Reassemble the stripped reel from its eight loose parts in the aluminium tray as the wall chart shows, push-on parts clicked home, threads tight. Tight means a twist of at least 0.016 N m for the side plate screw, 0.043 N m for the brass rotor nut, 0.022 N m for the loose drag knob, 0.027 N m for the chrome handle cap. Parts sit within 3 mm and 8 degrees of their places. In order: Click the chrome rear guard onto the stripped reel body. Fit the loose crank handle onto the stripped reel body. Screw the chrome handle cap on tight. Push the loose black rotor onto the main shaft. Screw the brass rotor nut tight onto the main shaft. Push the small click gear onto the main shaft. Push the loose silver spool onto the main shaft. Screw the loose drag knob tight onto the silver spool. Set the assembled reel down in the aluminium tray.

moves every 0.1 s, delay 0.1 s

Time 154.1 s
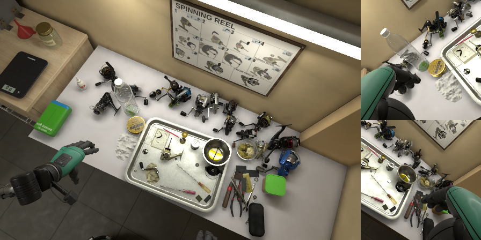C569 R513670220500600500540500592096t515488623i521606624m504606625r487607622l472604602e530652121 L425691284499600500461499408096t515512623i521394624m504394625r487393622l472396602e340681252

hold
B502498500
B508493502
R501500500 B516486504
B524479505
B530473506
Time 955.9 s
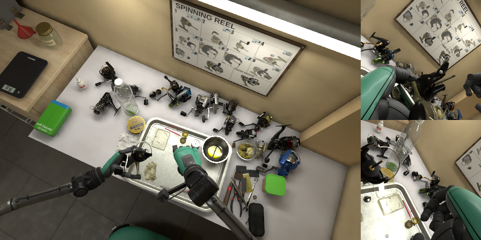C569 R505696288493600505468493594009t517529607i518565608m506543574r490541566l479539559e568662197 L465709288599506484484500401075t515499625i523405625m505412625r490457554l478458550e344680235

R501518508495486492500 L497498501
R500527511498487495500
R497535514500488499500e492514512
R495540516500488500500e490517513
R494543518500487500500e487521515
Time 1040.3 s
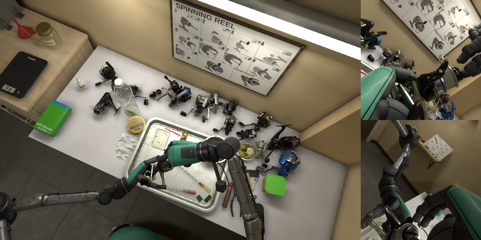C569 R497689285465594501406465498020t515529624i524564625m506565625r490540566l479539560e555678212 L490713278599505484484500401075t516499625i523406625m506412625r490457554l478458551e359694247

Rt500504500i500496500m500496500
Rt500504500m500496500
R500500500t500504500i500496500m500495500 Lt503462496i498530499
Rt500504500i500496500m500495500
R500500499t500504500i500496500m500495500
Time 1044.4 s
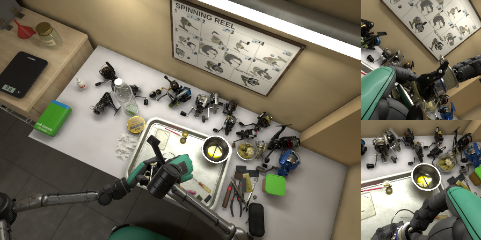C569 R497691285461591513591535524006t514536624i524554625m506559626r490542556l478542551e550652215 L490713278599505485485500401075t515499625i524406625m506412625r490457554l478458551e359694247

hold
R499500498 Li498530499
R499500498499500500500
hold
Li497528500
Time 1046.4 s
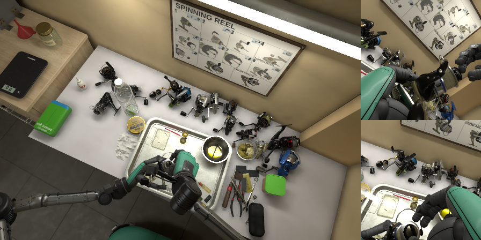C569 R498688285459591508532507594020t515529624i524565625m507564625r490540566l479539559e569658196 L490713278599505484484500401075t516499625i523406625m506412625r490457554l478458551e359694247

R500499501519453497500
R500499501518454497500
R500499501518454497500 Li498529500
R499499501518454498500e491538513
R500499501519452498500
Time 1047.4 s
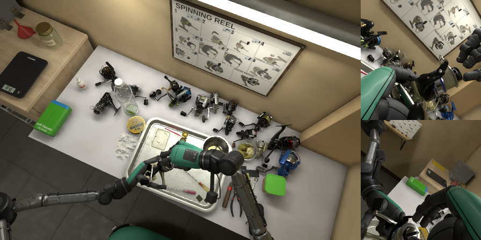C569 R498689285464593502410464523020t515529624i524565625m507564625r490540566l479539559e559678208 L490713278599505484484500401075t516499625i523405625m506412625r490457554l478458551e359694247

R498501499508479498500 Lt502462496i498530499
R497504500
R498506500
R498507500t500501500m500499500 Li498528500
R498505500t500505500i500497500m500495500
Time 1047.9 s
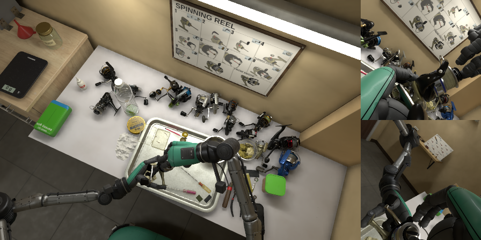C569 R497690285465594503406465498020t515529624i524565625m507564625r490540566l479539559e555678212 L490713278599505484484500401075t515499625i523406625m506412625r490457554l478458551e359694247

hold
Rt500505500i500497500m500495500 Li498530499
Rt500505500i500496500m500495500
Rt500504500m500495500
Rt500499500i500496501m499500500 Li498528500
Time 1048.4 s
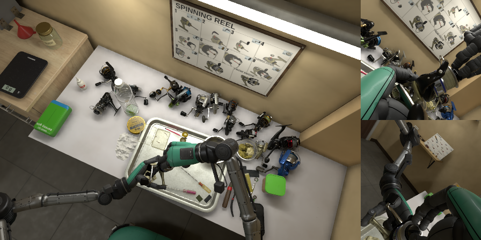C569 R497691285465594502406465498009t515535625i524560625m507558626r490540566l479539559e555679212 L490713278599505484484500401075t515499625i523406625m506412625r490457554l478458551e359694247

Rt500500499i500496500
Ri500495500m500500499
Ri500494500 Li498531499
Ri500495500
Rt500502499i499499499m500499499
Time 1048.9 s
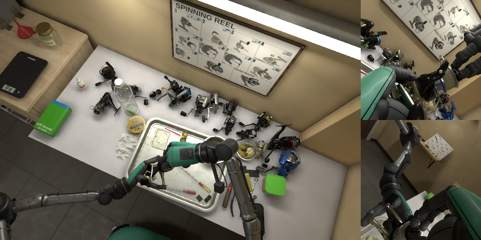C569 R497691285465594502406465498007t515534624i524554626m507558625r490540566l479539559e555679212 L490713278599505484484500401075t515499625i523406625m506412625r490457554l478458551e359694247

Rt501507498i499498498m499496499r500500498l500500499 Li498529500
Rt501512497i498497498m499494498r500500497l501500497
Rt501513497i498495498
Rt501513496m500494497r500500497l501501497
Rr500500497l500500498 Lt504462497i498530499
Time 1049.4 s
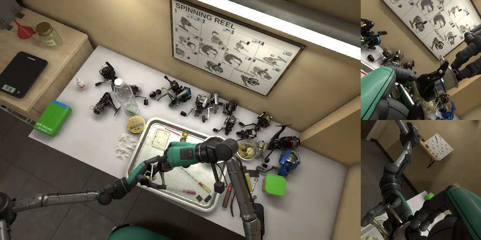C569 R497691285465594502406465498006t515535624i523554625m506558626r490540563l479539557e555679212 L490713278599505484484500401075t515499625i523406625m506412625r490457554l478458551e359694247

Rr500500497l500500498
Rr500500497l500500498
Li498527500
Rr500501497l500501498
R500500499495512501500e511500490
R500500500489529503500 Li498529499
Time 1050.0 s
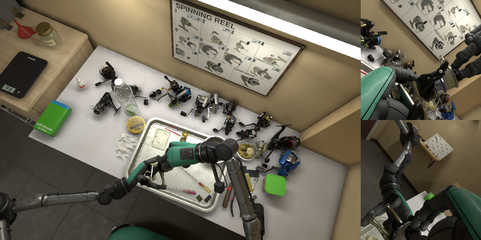C569 R497691285465594502406465499006t515535624i523554625m506558626r490541558l479540553e556679211 L490713278599505484484500401075t515499625i523406625m506412625r490457554l478458551e359694247

R501500499484541504500r499501498l500501498
R501500499483545504500e529497467
R501500499483545504500 Li498527500
R500500499484544504500r500502499
R500500499484543504500
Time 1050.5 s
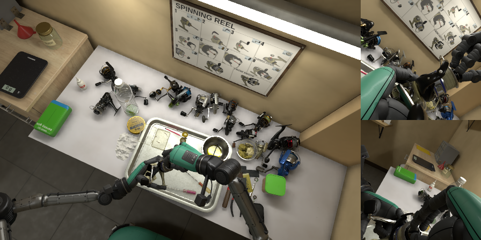C569 R497691285461592502433470568006t514535624i523554625m506558625r490542556l478541551e569676196 L490713278599505484484500401075t515499625i523406625m506412625r490457554l478458551e359694247

R499500498484542504500 Li498530499
R499500498484541503500e505476494
R499500498485541503500
R499500499485540502500
R499500499485540502500
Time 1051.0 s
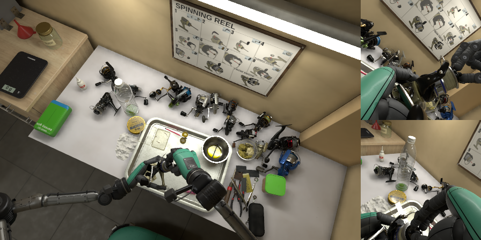C569 R497691285458591506497492600006t513535624i523554625m506559626r490543556l478541551e571666194 L490713278599505484484500401075t514499625i524406625m506412625r490457554l478458551e359694247

R499500499485540502500
R499501499485540503500e483482522
R499501498484540503500 Lt506461497
R499500498484541502500
R498500498483541502500
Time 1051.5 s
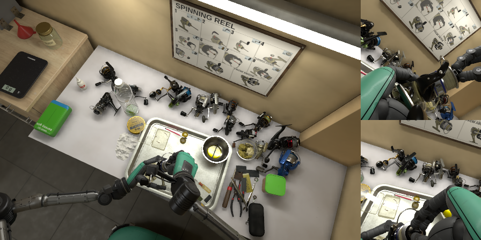C569 R497691285458590511560519577006t514536624i523555625m506559626r490543556l478541551e563658204 L490713278599505484484500401075t514499625i524406625m506412625r490457554l478458551e359694247

R498500499483542502500e469486528
R498500499483543503500
R497500498483544503500e466478522
R498500498487533502500e474479514 Li497527500
hold
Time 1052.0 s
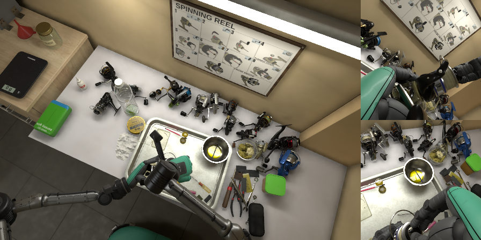C569 R497691285462591514592537510006t514536624i523555626m506559626r490543556l478541551e548650215 L490713278599505484484500401075t515499625i524406625m506412625r490457554l478458550e359694247

Li497529499
R499500499499500500500
R499500499
Li498528500
Rt502511497i499494498
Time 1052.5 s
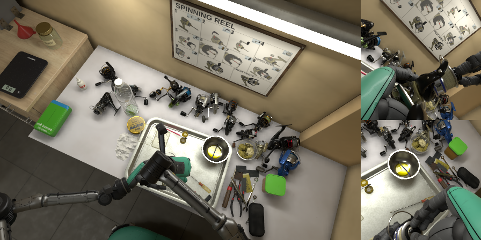C569 R497691285463592514593537502006t514536624i523555626m506559626r490543556l478541551e547649216 L490713278599505484484500401075t515499625i523406625m506412625r490457554l478458550e359694247

Rt501506498i500499499m500497498r500498502l500499501
Rt501498500i500505500m500502499r500498506l501498505 Li497530499
Rt500494501i500509500m500505500r500497507l501498508
R500498499t500492501i500509500r500499508
R502493499i500507500m500503500e501493497 Li498527500
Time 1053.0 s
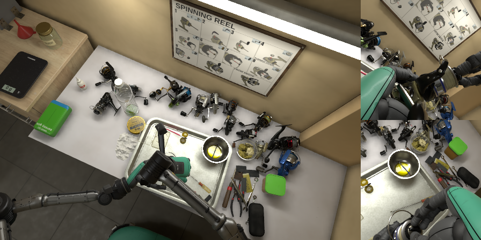C569 R497691284463592514593537502013t515533624i523561625m506563625r490540562l479539557e547649216 L490713278599505484484500401075t516499625i523406625m505412625r490457554l478458550e359694247

R504490499502494500500t500497500i500503500r500500502l500500502e505486492
R504493499509475498500i501500500r500500501e519490481
R502497500516456497500i500499500
R502499499520447496500
R501500500520446496500
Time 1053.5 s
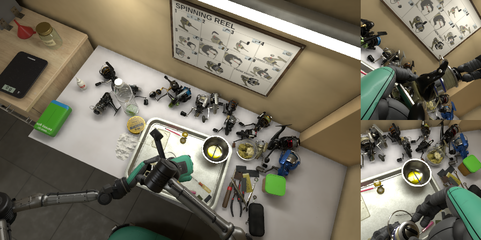C569 R498689285460591512584531544021t515529624i524565625m506565625r490540566l479539560e557648207 L490713278599505484484500401075t516499625i523406625m505412625r490457554l478458550e359694247

R501500500520448496500
R500499501520449497500
R499499500519450497500 Lt503461496i498528499
R499499500519451497500e517522478
R500499501519452497500
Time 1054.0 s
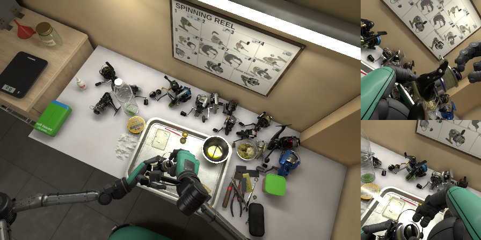C569 R498688285459591506518501598021t515529624i523565625m506565625r490540566l479539560e570660194 L490713278599505484484500401075t516499625i523406625m505412625r490457554l478458550e359694247

R501499501519454498500
R500500501518455498500
R500499501518456498500e493536512
R499499501518454497500
R500500501519451497500
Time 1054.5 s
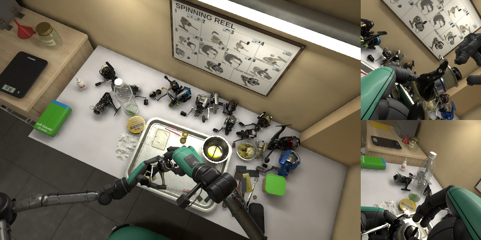C569 R498688285461592503443473578021t515529624i523565625m506565625r490540566l479539560e569674196 L490713278599505484484500401075t516498625i523406625m505412625r490457554l478458550e359694247

R499499501518453497500 Lt502462496i498527500
R499500500515460497500
R498500499512468497500
R499500499511471497500 Li498529499
R499501499508477498500
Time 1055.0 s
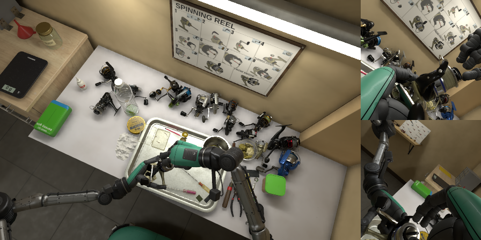C569 R498689285464593502408464515021t515529624i523565625m506565625r490540566l479539560e558678209 L490713278599505484484500401075t516498625i523406625m505412625r490457554l478458551e359694247

R498503500504488499500
R497506500 Lt502462496i498527500
R497507500
R498505500t500505500i500495500m500495500
Li498530499
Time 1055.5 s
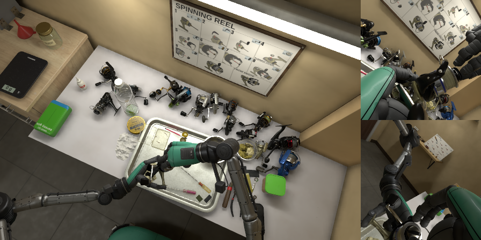C569 R497691285465594502406465498020t515529624i523564625m506565625r490540566l479539560e555678212 L490713278599505484484500401075t515498625i523406625m506412625r490457554l478458551e359694247

Rt500505500i500495500m500495500
Rt500505500i500495500m500495500
Rt500505500i500495500m500495500 Li498528500
Rt500505500i500495500m500499500
Rt500501500i500494500
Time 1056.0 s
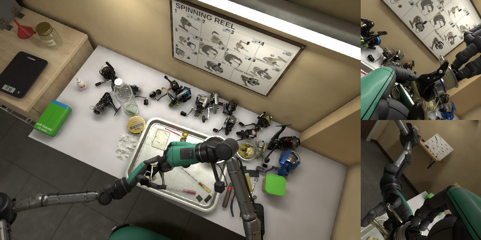C569 R497691285465594502406465498007t515535625i524556626m507558626r490540566l479539560e555678212 L490713278599505484484500401075t515498625i523406625m506412625r490457554l478458551e359694247

Rt500504499i500498500m500497499 Li498531499
R499500499t500508497i499498498m500495498r500500499l500500499
Rt501513496i499497498m499493497r500500497l501500497
Ri499496498m499492497 Li498529499
Rt501514496r500500497
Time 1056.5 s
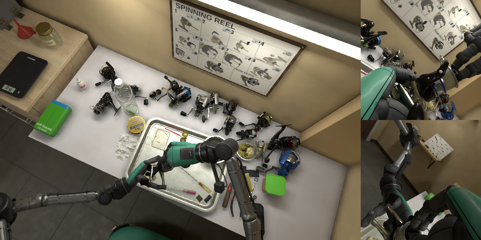C569 R497691285465594502406465498006t515535625i524554625m506558626r490540564l479539558e555678212 L490713278599505484484500401075t515499625i523406625m506412625r490457554l478458551e359694247

Rt502515495i499495498r500500497l501500497
Rm500492496
Rr500500497
Rr500500497l500500498
R500500500497509501500e509500492
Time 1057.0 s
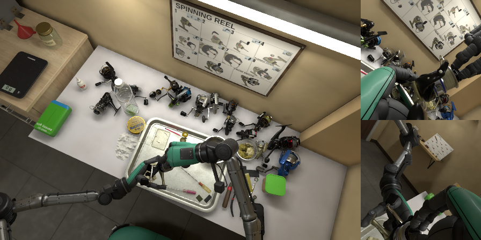C569 R497691285465594502406465498005t514536625i524554625m506559626r490540560l480539554e555678212 L490713278599505484484500401075t514499625i523406625m506412625r490457554l478458551e359694247

R500501500491526502500
R501500499485539503500t502515495r500501498l500501498 Li498528500
R501500498483544504500
R501500499483545504500e526490468
R500500499483545504500r499501499l500501499 Li498530499
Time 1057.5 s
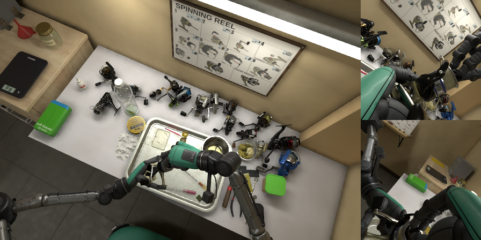C569 R497691285462593502421467552005t514536625i524554625m507559626r491540557l479540552e567678199 L490713278599505484484500401075t514499625i523406625m506412625r490457554l478458551e359694247

R500500499484543504500
R499501498484542504500
R499500498484541503500r500502499l500501500
R499500499484541503500 Lt505461497
R499500499485540503500e495479508
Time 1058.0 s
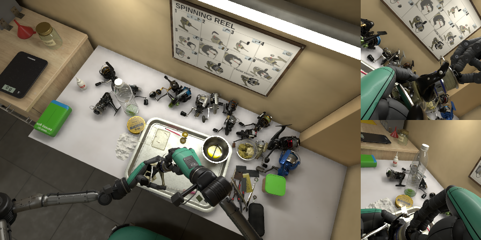C569 R497691285458591505481486597005t513536625i524554625m507559626r490542556l478542551e571668193 L490713278599505484484500401075t513499624i524406625m506412625r490457554l478458551e359694247

R499501499485540502500
R499500498485540502500
R499500498484540502500
R498500499484540502500e480483525 Lt506461497
R498500499484540502500
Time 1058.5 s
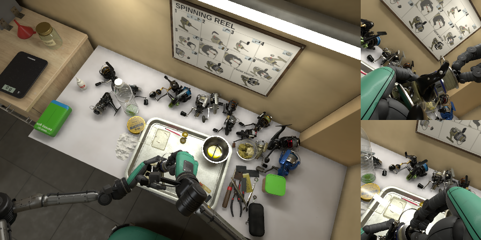C569 R497691285458590510547513587005t514536625i524554625m507559626r490543556l478542551e565659201 L490713278599505484484500401075t514499625i524406625m506412625r490457554l478458551e359694247

R498500499484541502500e473483527
R498500498483542503500
R498500498483544503500
R498501498482544503500e466487525
R498500499486535502500e472483517
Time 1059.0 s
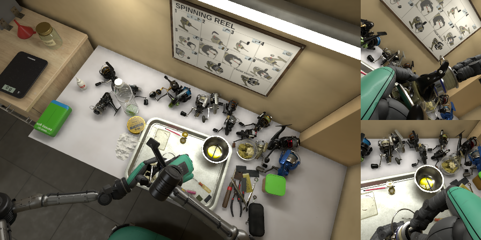C569 R497691285461591514589535528005t514537625i524555625m507560626r490543556l478542551e551653214 L490713278599505484484500401075t514499625i524406625m506412625r490457554l478458551e359694247

R498499499492519501500
hold
hold
hold
R498500499497506500500e493492502 Lt506461496i497529499
